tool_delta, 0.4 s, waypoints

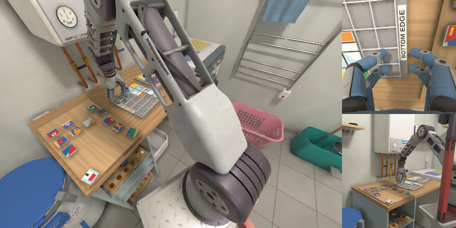R -297 477 548, 1 100 1, -55 1 -84, 42, tips 18 -29 147, 18 29 147, -18 29 146, -18 -29 147. Base. Camera 1345, 0 75 66, 100 0 0

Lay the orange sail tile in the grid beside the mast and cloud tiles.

R468642505500500504501t500499500i500500500m500500500r500500500 B500500500
